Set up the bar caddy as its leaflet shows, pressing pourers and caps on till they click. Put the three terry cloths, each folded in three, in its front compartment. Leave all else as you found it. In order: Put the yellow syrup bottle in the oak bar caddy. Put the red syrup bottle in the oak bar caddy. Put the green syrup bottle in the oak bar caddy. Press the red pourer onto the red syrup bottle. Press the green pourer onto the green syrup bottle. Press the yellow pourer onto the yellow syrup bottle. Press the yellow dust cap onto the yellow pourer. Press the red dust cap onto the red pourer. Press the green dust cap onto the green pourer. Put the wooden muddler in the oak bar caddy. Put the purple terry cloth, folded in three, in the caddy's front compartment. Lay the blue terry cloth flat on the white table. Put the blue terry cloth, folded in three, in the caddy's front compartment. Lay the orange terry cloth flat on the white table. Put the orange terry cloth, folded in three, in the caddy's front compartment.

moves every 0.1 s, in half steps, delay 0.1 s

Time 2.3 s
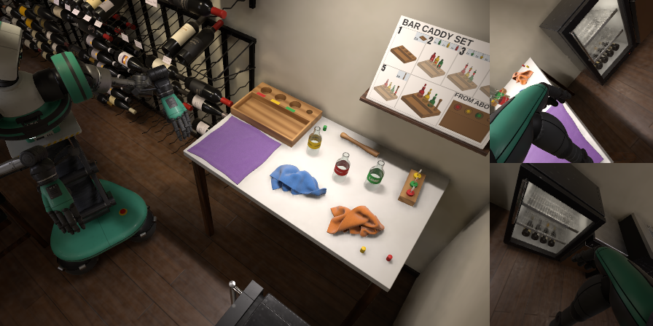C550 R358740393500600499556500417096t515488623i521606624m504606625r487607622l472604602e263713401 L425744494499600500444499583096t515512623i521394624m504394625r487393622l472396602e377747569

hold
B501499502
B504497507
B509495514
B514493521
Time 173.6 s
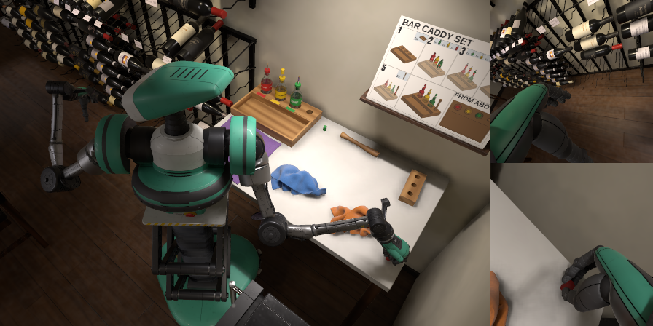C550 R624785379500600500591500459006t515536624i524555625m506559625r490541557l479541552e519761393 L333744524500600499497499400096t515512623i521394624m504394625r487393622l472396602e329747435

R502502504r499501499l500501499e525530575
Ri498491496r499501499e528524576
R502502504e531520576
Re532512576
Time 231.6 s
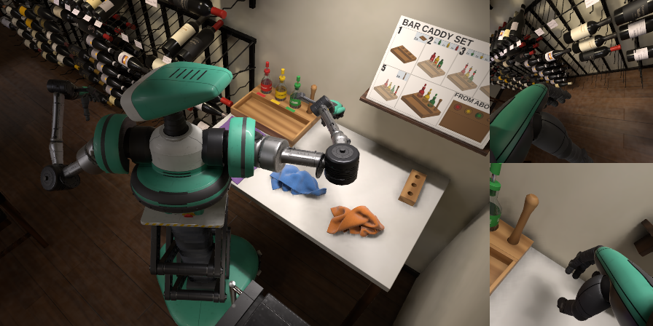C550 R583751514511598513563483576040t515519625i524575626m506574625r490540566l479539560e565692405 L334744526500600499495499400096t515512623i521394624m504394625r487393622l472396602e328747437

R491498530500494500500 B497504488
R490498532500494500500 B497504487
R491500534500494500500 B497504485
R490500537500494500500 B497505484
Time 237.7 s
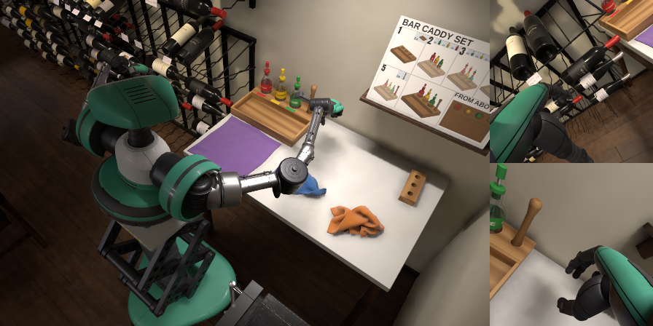C550 R582751515511599513562483576042t515519625i524576626m506575625r490540566l479539560e531715412 L384744562500600499437499422096t515511623i523399625m506396625r490460568l479461561e326747494

R440502479496500502500 L549502472t500488501i501512500m500512500l500500499
R433504474496500505500 L556506469t500488500i500511500m500512500
R427506472496500505500 L562510468t500488500i500511500m500512500
R424508472496502505500 L564514467t500488500i500510500m500512500
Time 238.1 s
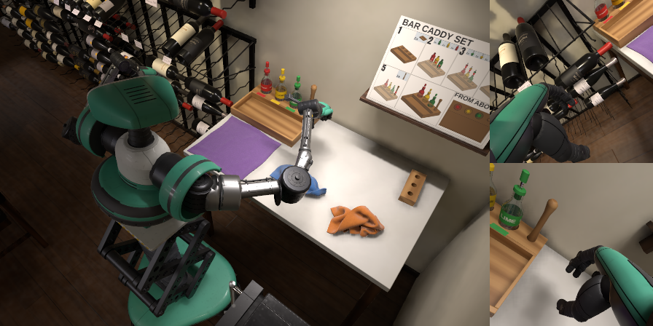C550 R569752511509599511563485577046t515517625i524577626m506577625r490540566l479539560e532716405 L395745556500600499437499422068t515496625i524415626m506411625r490460566l479461560e326746496

R420512472496502505500 L567516463500502500500t500490500i500505500m500505500
R417512471494500505500e503498471 L568520462t500496500i500503500m500505500
R415516472494500505500 L568524462t500497500m500503500
R415518472494500505500 L568528462502500499500i500503500
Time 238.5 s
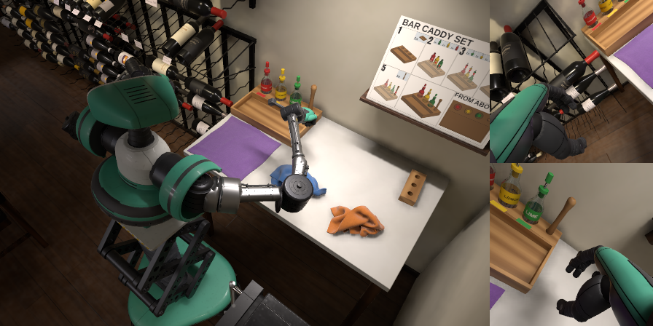C550 R552754504507599508564489576046t515517625i524577626m506577625r490540566l479539560e533717397 L409749548499600499436499423049t515485625i524422626m506420625r490460566l479461560e327743500

R415522470494500505500 L570532461t500489499i499506499m500506499r500500498l500500498
R417522471494500505500 L568534462t500498500i500501500m500501500r499500500l500501500
R420526472493500504500 L567536465t500501500i500498500r500500501l500500501
R423528473493500504500 L566538466r500500501l500500501
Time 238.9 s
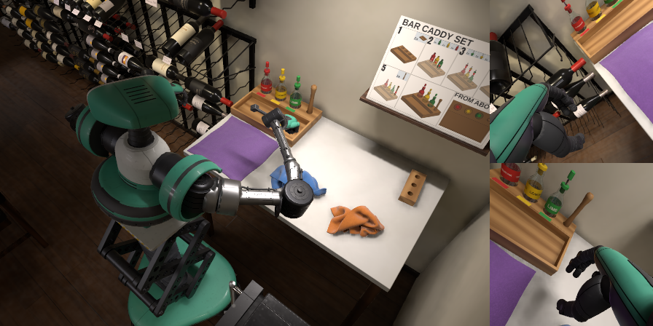C550 R534759498504600505564494576046t515517625i524577626m506577625r490540566l479539560e533719393 L424756540499600500436499423040t515480624i523426625m506424625r490460565l479461559e329739506

R425530473494500505500e499506498 L563540465501502497500t500503500i500498500
R426530475494500505500 L561542466
R431530475496502505500 L558542468
R434534478 L552540471
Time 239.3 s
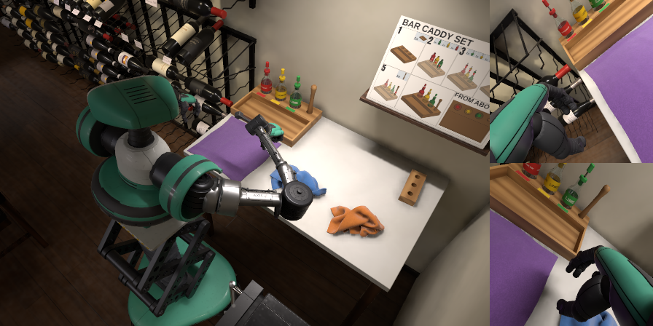C550 R518765492501600501565498576046t515517625i524577626m506577625r490540566l479539560e533721393 L437765533500600500435500424046t515484624i524423625m506423625r490460566l478461560e339744511

R442542479496500502500 L546544472
R445548481 L543550475500500500500
R451552483 L540552477
R458552484 L535550480
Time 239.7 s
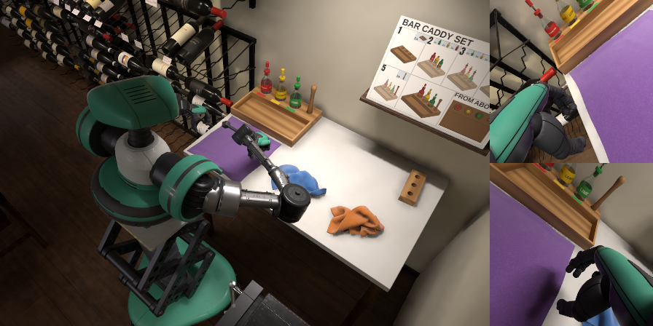C550 R506774488500600500565500576046t515517625i524577626m506577625r490540566l479539560e532725394 L447774527500600500435500424046t515484624i524423625m506423625r490460566l478461560e349752510

R463550485 L528546481
R468542490e494516505 L524540485
R481524494 L513524491
hold
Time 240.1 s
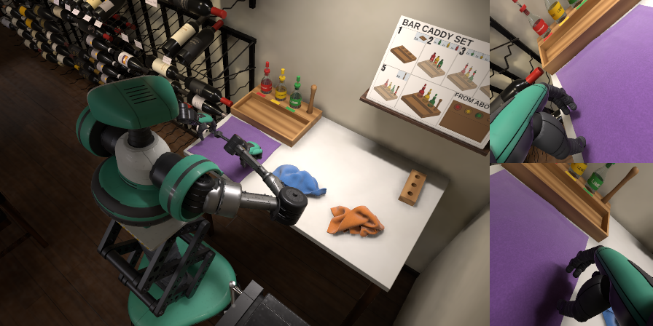C550 R499783485500600500565500576046t515517625i524577626m506577625r490540566l479539560e530730395 L453784524500600500435500424046t515484624i524423625m506423625r490460566l478461560e354757507

hold
R500500500
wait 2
R500502500 L500504500
R500506500 L500508500
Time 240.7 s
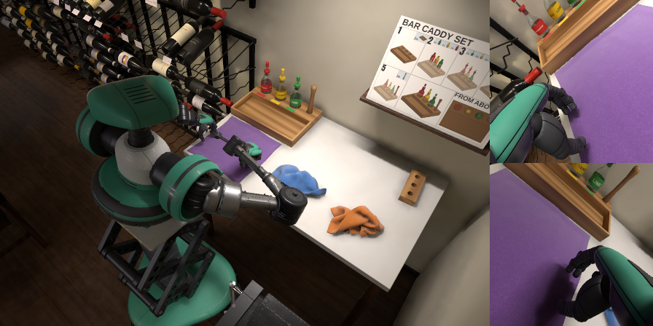C550 R498784485500600500565500576046t515517625i524577626m506577625r490540566l479539560e530730395 L453784524500600500435500424046t515484624i524423625m506423625r490460566l478461560e354757507

R500510500 L502510499
R500512500 L502510499
R499512498 L500512500
R499512498 L500512500
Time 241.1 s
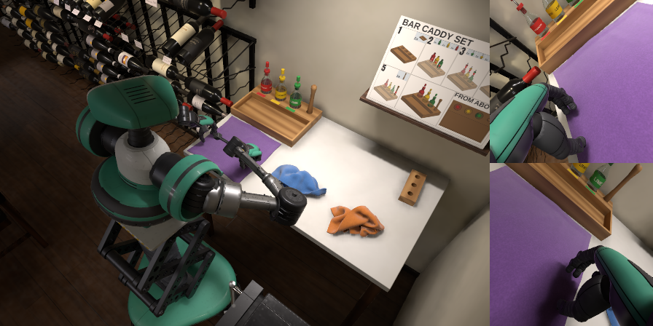C550 R498786485500600500565500576046t515517625i524577626m506577625r490540566l479539560e530731395 L453786523500600500435500424046t515484624i524423625m506423625r490460566l478461560e354758506

R500510500 L502510499
R500508500 L501508497
R500504500
hold
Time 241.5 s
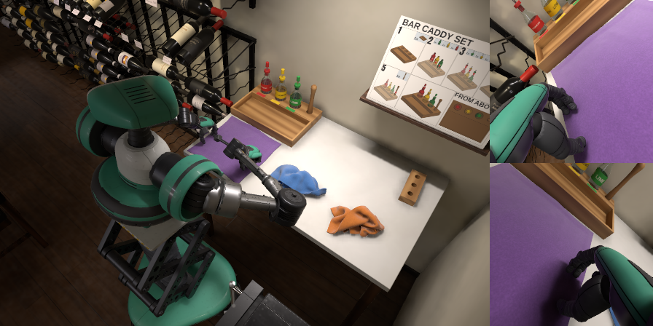C550 R498788485500600500565500576046t515517625i524577626m506577625r490540566l479539560e529732395 L453788523500600500435500424046t515484624i524423625m506423625r490460566l478461560e354758505

L500500500
hold
R500500500
R500502500 L500502500
R500504500 L500504500
R500506500 L500506500
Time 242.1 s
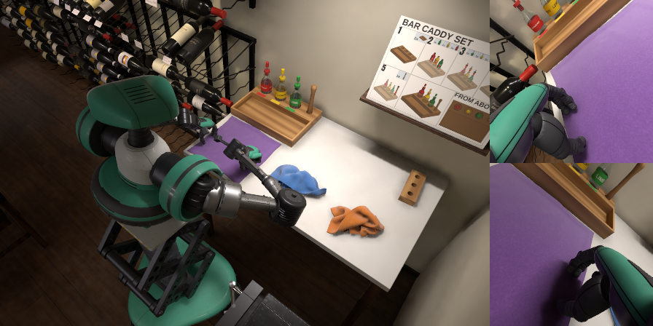C550 R498789485500600500565500576046t515517625i524577626m506577625r490540566l479539560e529732395 L453789523500600500435500424046t515484624i524423625m506423625r490460566l478461560e353758505

R500508500 L500506500
R500508500 L500506500
L500508500
hold
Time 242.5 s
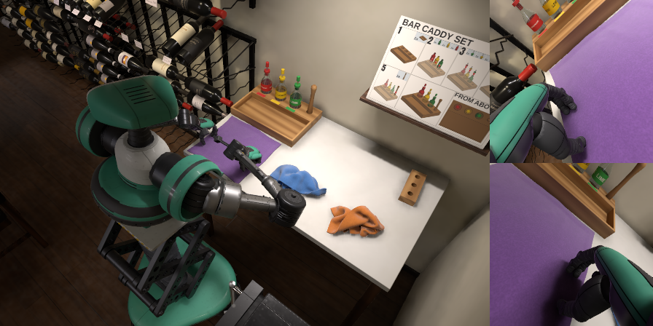C550 R498789485500600500565500576046t515516625i524577626m506577625r490540566l479539560e529733395 L453790523500600500435500424046t515484624i524423625m506423625r490460566l478461560e353758505

hold
R500508500
Rm501501501 Lm501499500
hold
Rt499500500
hold
Lt500499500
Rt500503500i500497500m500498501 Lt500497500i500502500m500502500
Rt500505500i500495500m500495500 Lt500495500i500505500m500504500
Ri500495500m500495500 Lm500505500
R499506498t500505500i500495500m500494500 Lt500495500i500505500m500504500
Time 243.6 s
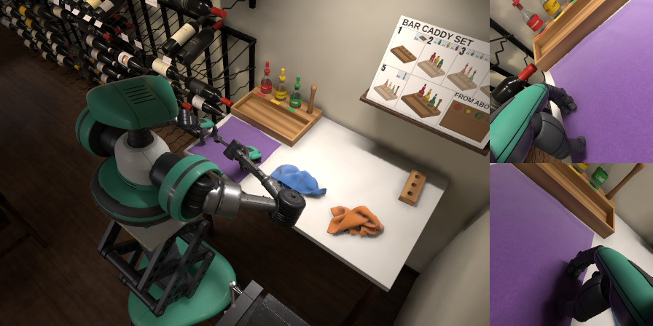C550 R499789485500600500565500576043t515517625i524575626m507575626r490540566l479539560e529733395 L453790523500600500435500424044t515483624i524424625m507424625r490460566l478461560e353759505

Rt500505500i500494500m500495500 L500508500t500496500i500505500m500504500
R499508498t500505500i500494500m500495500 Lt500496500i500505500m500504500
Rt500505500i500494500m500495500 L500506500t500495500i500505500m500504500
Rt500506500i500494500m500495500 Li500505500m500504500
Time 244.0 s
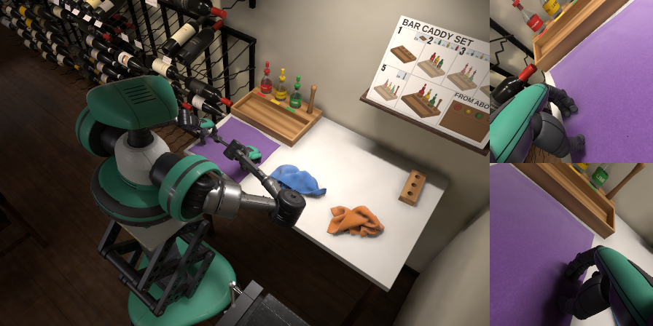C550 R498789485500600500565500576033t515521625i524569626m507569625r490540566l479539560e529733395 L453790523500600500435501424036t515480624i524429625m507429625r490460566l478461560e353759505

Rt500506500i500494500m500495500 Lt500495500i500505500m500504501
Rt500507499i500493499m500495500 Lt500495500i500506500m500504501
R502506499t500507499i500493499m500495500 Lt500494500i500506500m500505500
Rt500507499i500494499m500495500 Lt500494500i500506500m500506500
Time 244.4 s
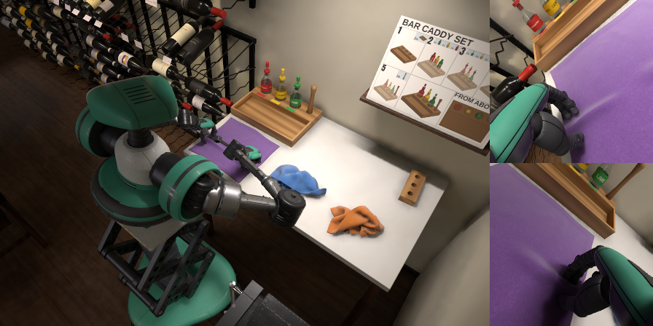C550 R498789485500600500565500576022t515526625i524563626m507563625r490540566l479539560e529733395 L453790523500600500435500424027t515476625i524435626m507434626r490460566l478461560e353759505

Rt500505500i499495500m500495500 Lt500494500i500507500m500506500
Rt500504500i499496500m500495500 Lt500494500i500507500m500505500
R499508498t500504500i500496500m500495500 Lt500493500i500507500m500506500
Rt500505500i500495500m500495500 Lt500493499i500507499m500506499
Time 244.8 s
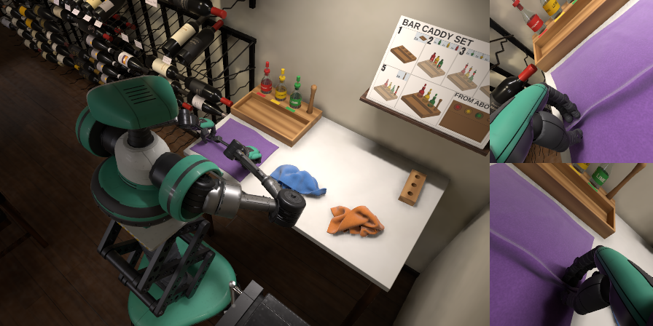C550 R498789485500600500565500576010t515531625i524556625m507556625r490540566l479539560e529733395 L453790523500600500435501424014t515470625i524442626m507441626r490460566l478461560e353759505

Rt500506500i500495500m500495500 Lt500493499i500508499m499506500
Rt500507500i500495500m500495500 Lt500493500i500507499m499506500
R502508499t500502499i500494499m500494500 Lt500498499i499503499m500505500
Rt501511497i499494498m499495498 Li499501499m500506499
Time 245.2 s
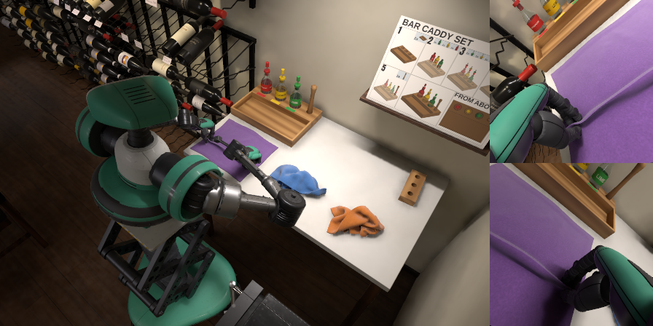C550 R498789485500600500565500576005t515533626i524553626m507553626r490540566l479539560e529733395 L453790523500600500435501424004t515467625i525448626m506447626r490460566l478461560e353759505

R500508500t502528490i496487495m498488493r500501498l500500498 Lt501487496i497507497m500505497
Rt505542480i494482491m497482488r500500497l501500497 L497506499t503471490i496514495m499511494r500500498l500500498
Rt506545476i493480490m497480487 Lt505458480i494521491m498516489r500500497l501500497
Rr500500497l501501497 Lt506456477i493522489m497519488r500500497
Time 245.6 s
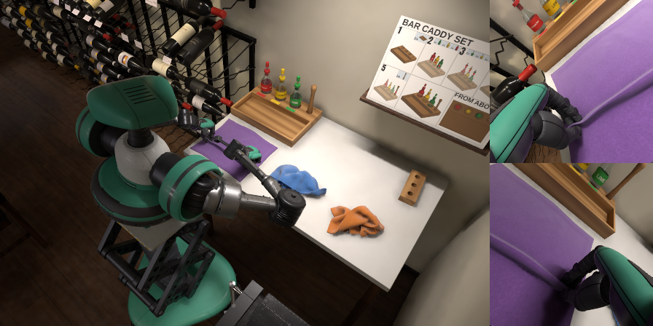C550 R498789485500600500565500576002t515534625i524550626m507551626r490540564l479539558e529733395 L453790523500600500435500424002t515466625i524449626m508449626r490460566l478461559e353759505

Rr500500497 Lr500500497l501499497
Rl500500498 Lr500500497
Rr500500497l500500498 Lr500500497l500500498
Rl500500498 Lr500500497l500500498
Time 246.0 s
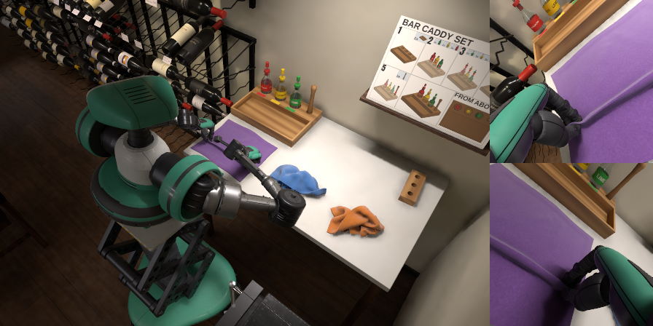C550 R498789485500600500565500576001t515535625i524550626m507551626r490540561l479540555e529733395 L453790523500600500435500424000t515464625i524450626m506449626r490460562l479460556e353759505

Rr500501497l500501498 Ll500500498
Rl500501498 Lr500499497l500499498
Rr500501498l500501498 Ll500499498
Rr500501498
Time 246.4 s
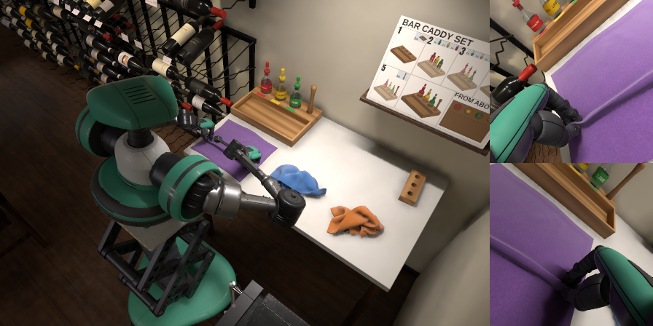C550 R498789485500600500565500576001t515535625i524550626m507551626r490541558l478541552e529733395 L453790523500600500435500424000t515463625i524450626m506449626r490460558l479460553e353759505

R502508499l500501499 Lr500499499l500499499
Rr500501499 Ll500499499
Rr500502499 Lr499499499
Lr499499499
Lr499498499
R502506499
Lr500499500
R502508499
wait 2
R505494502 L503494505
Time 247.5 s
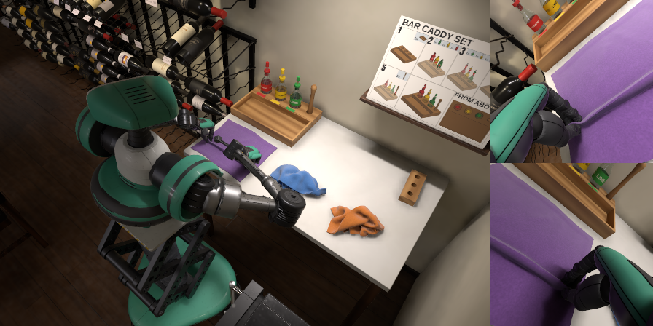C550 R498789485500600500565500576001t515535625i524550626m507551626r490543556l478542551e529733395 L453790523500600500435500424000t515463625i524450626m506449626r490457556l478458551e353759505

R508482507 L506482508
R511472512 L508470512500498500500
R511464512499498498500 L508464512
R512460514501498497500 L511460512
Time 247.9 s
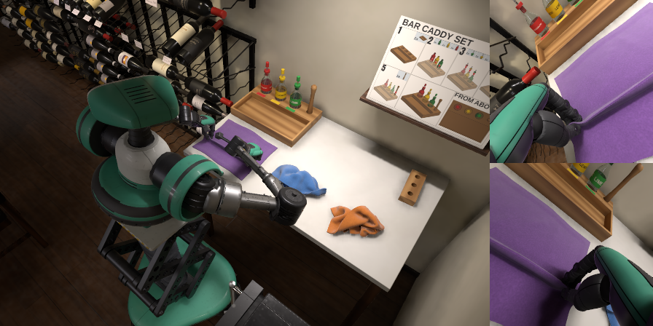C550 R500785487500600500565500576001t515535625i524550626m507551626r490543556l478542551e529732395 L455785525500600500436500423000t515463625i524450626m506449626r490457556l478458551e355758506

R515460515504498498500i493479489 L513460516502498499500
R519462519505500497500 L516460519505498497500
R521462523506500495500 L520460521506500495500
R522460525506500495500i493480490 L522460525506500495500
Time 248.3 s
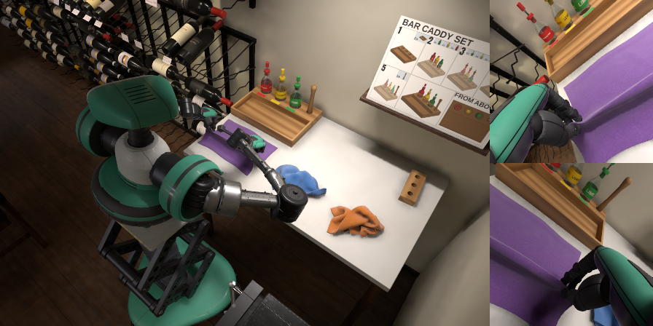C550 R503777491502600502564497577001t515535625i525550626m507551626r490543556l478542551e530729396 L458777528501600502437503423000t515463625i524450626m506449626r490457556l478458551e360758509

R525458527508500494500 L524458528508500494500
R528460528508500494500e506480511 L526458529508500494500
R529458530508500494500 L529460530508500494500
R529458530508500494500i493479489 L530458532507500492500
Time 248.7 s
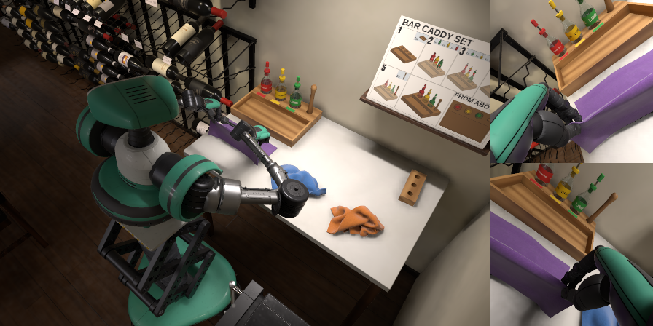C550 R509768497507599508564490576001t515535625i524551626m507551626r490543556l478542551e531726399 L463768535506600508437509423000t515463625i524449626m506449626r490457556l478458551e365756512

R529456530508500494500 L530456532509500491500
R526452529510500493500 L526454529510500493500
R525450527509500491500m497479487 L525452527508500494500
R525448526509500491500 L526448525508500494500
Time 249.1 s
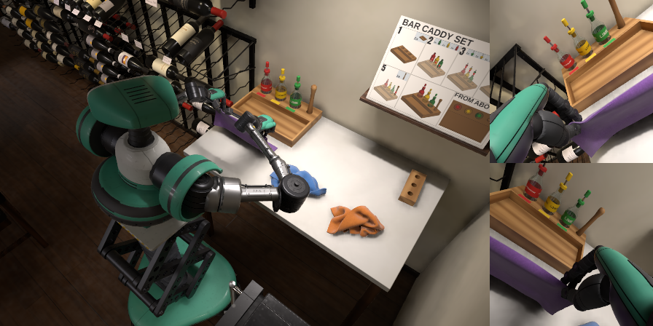C550 R515759503512598514563482575001t515535625i525550626m507552626r490543556l478542551e532723401 L470759542511598514437517424000t515463625i524449626m506448626r490457556l478458551e372754515

R525446523508500494500 L524446524510500493500
R523446522508500494500 L523446522510500493500
R523446522510500493500e503478510 L523446522507500492500
R523450522510500493500 L523448522507500492500e522478516
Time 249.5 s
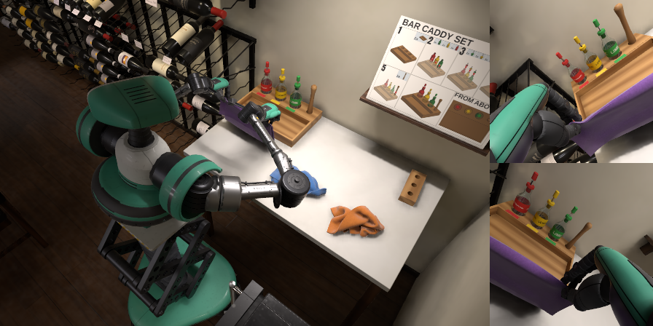C550 R521747509517597519562475574001t515535625i525550626m506552626r490543556l478542551e532720404 L475748547516597520438525425000t515463625i524449626m506448626r490457556l478458551e378751518

R523452522508500494500 L523452522508500494500
R524456524508500494500 L524456524508500494500
R525462526508500494500 L525462526508500494500
R527466526 L527466526506500495500
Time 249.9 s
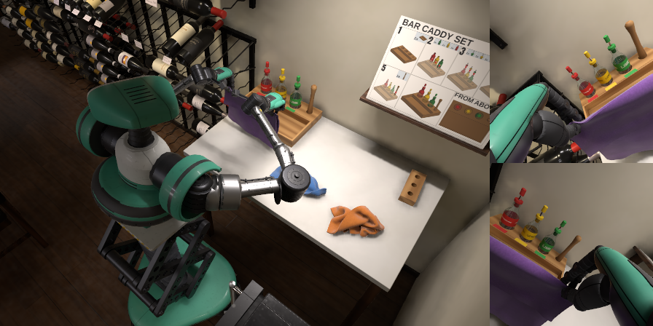C550 R526738514521595525561467572001t515535625i525550626m506552627r490543556l478542551e532716406 L480738552520595525440532427000t515462625i524449626m506448626r490457556l478458551e383746520

R528468528504500498500 L528470528504500495500
R528472528504500498500 L528472528
R527476526 L527476526
R527478526503500496500 L527480526504500498500
